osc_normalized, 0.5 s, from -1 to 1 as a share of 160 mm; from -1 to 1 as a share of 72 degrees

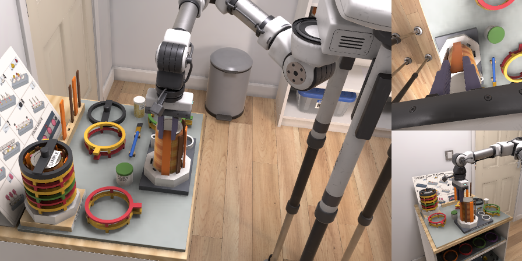R 580 162 215, 0 3 -100, 100 2 0, 21. Base. Camera 470 1077 1005, 3 -77 -64, -99 -11 8

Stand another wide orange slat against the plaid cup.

[0.000, 0.000, -0.068, 0.000, 0.000, 0.000, 1.00, 0.000, 0.000, 0.000]
